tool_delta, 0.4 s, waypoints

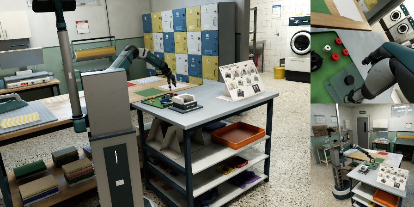R 108 512 2103, 14 99 -2, 51 -5 86, 54, tips 15 0 125, 15 94 127, 6 43 74. Base. Camera 624, -2 29 96, 100 8 0

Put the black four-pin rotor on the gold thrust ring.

R553505503500500501479t500519499i500488498m500500500 B500500500
